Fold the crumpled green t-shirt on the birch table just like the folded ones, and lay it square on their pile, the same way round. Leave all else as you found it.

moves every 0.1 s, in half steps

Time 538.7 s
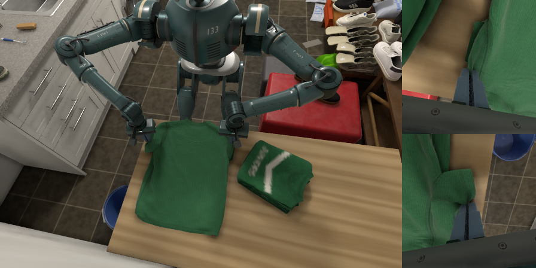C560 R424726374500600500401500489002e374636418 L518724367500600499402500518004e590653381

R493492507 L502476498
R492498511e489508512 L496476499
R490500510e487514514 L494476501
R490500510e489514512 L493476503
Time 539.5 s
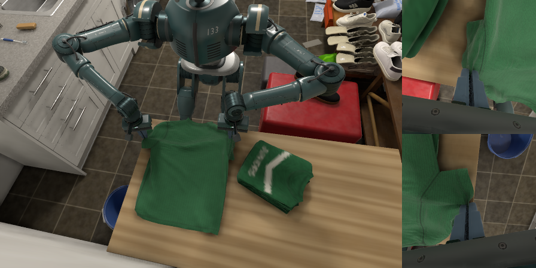C560 R420725378500600500401500489002e370638424 L516713367500600499402500518004e590648381

R494500507 L496486499
R498500502
hold
hold
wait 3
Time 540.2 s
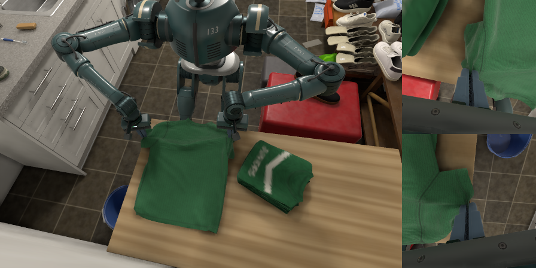C560 R419725379500600500401500489002e369638425 L516711367500600499402500518004e590648380

L502510502
L502520502
L498522502
L491518502e491502494
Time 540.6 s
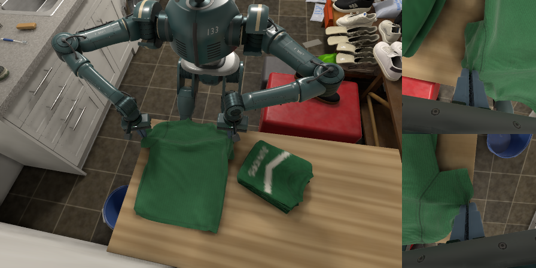C560 R419725379500600500401500489002e369638425 L516714367500600499402500518004e590649380

L487516503e487500491
L485514501
L487514501
L489516504
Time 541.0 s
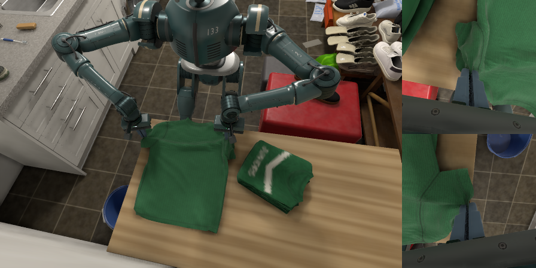C560 R419725379500600500401500489002e369638425 L513717368500600500402500518004e587650378

L487516501
L485514501
L485514503
L487516503
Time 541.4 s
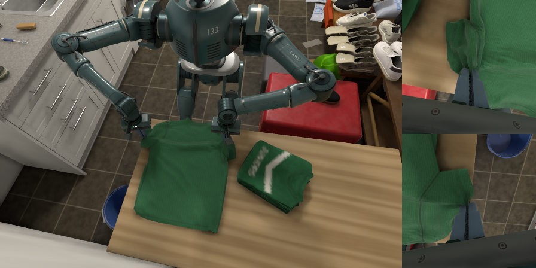C560 R419725379500600500401500489002e369638425 L510720368500600500402500518004e584652376

L487516503
L485514503
L485514501
L487514501500500500510
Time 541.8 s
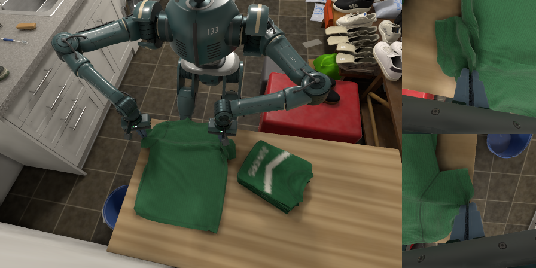C560 R419725379500600500401500489002e369638425 L507724369500600500402500518004e581654375

L494508501500500500507
L500502500500500500511
L502500500
L504500501500500500514
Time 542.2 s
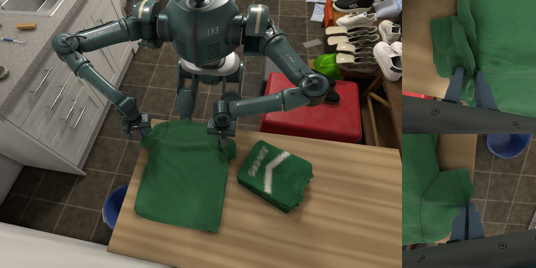C560 R419725379500600500401500489002e369638425 L506725369500600500402500518020e580654375

hold
L504498499
L509488494
L512474490500500500503
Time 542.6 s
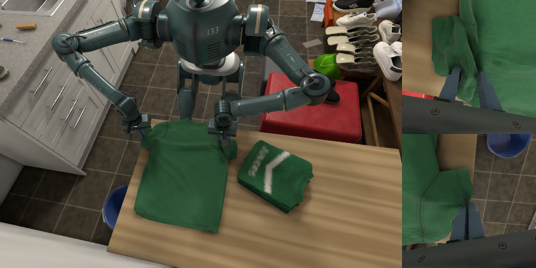C560 R419725379500600500401500489002e369638425 L508724368500600500402500518030e581654375

L513468488
L515470489
L515470489
L514470491502500500503
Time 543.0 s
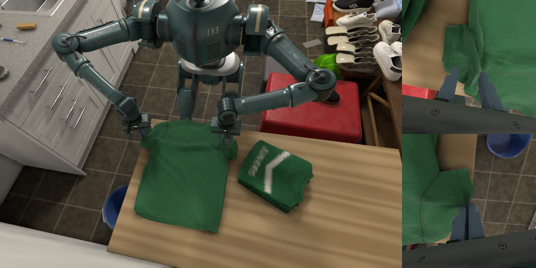C560 R419725379500600500401500489002e369638425 L511717366500600500402500518033e584650377

L515470489
L513472488500500500500
L507482493
hold
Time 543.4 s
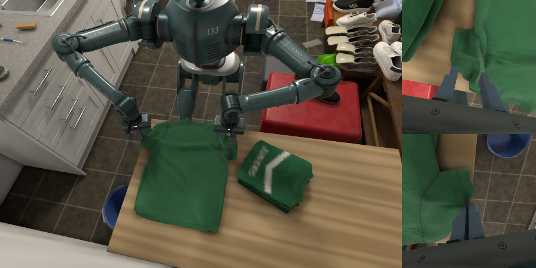C560 R419725379500600500401500489002e369638425 L513712364500600500402500518036e587648378

hold
hold
Re503492495 L507516493e504498503
L517530485
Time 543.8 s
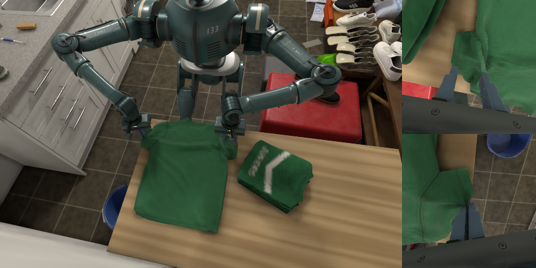C560 R419724379500600500401500489002e369638425 L514714363500600500402500518036e587648378

L522534482
L522534482
L520532484
L517534485
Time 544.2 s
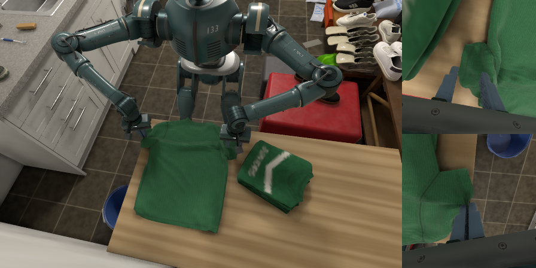C560 R419725379500600500401500489002e369637424 L518720359500600500402500518036e589651380

L512534490
L505532497
L500518500
hold
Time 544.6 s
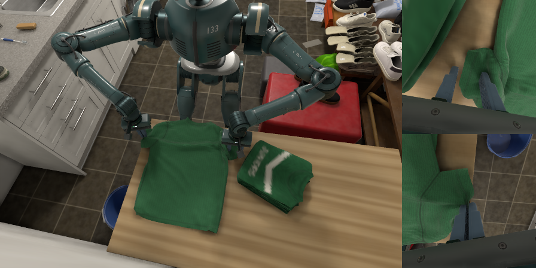C560 R419725379500600500401500489002e369637424 L520727358500600500402500518036e590654380

hold
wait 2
L500506498
L500512498
L500514500
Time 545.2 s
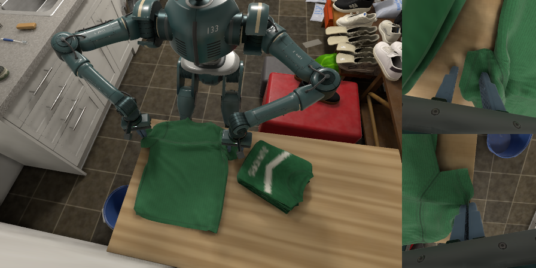C560 R419725379500600500401500489002e369637424 L520728358500600500402500518036e590654380

L500512500
hold
L500502500
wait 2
L500502500498502500496
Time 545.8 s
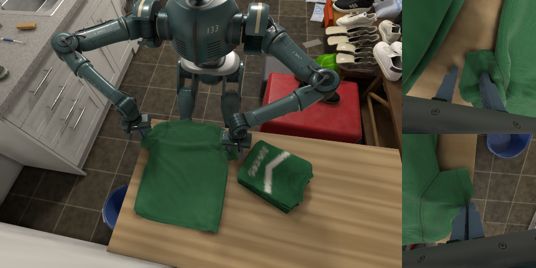C560 R419725379500600500401500489002e369637424 L520729358500600500402500518036e589655380

hold
L500502500500500500500
L502502500
L502502500500500498493
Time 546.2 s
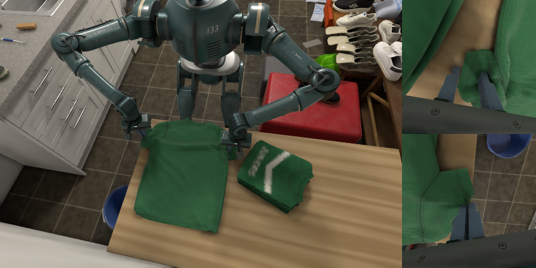C560 R419725379500600500401500489002e369637424 L520729358500600500402500519028e590655380

hold
hold
hold
L502502500500500500497
hold
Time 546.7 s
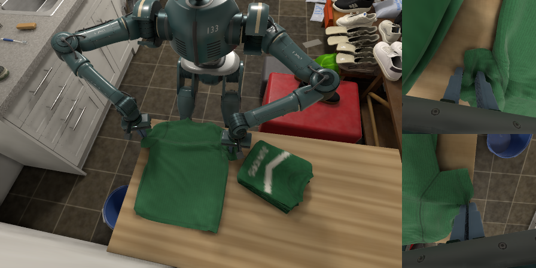C560 R419725379500600500401500489002e369637424 L520729358500600500402500519022e589655380

L500504500
hold
L500502500500500500494
hold
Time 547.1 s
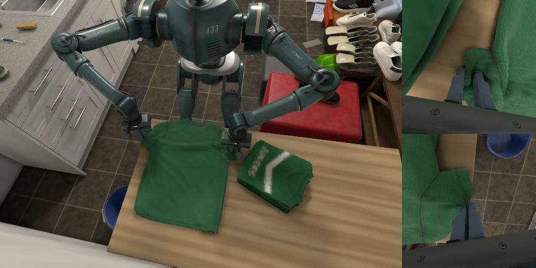C560 R419725379500600500401500489002e369637424 L520729358500600500402500519016e589655380

L502504500
hold
L502504500500500498497
L502504500500500498497
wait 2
